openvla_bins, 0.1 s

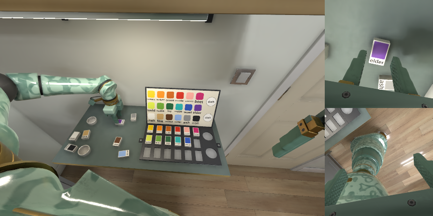R 274 96 210, 0 70 72, 91 29 -28, 110. L -242 53 665, -1 70 72, 5 -71 70, 41. Base. Head 24 46. Camera 564, 0 -69 -72

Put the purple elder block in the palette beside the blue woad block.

128 128 128 128 128 128 255 128 131 132 128 128 128 95 128 128 128 128 128
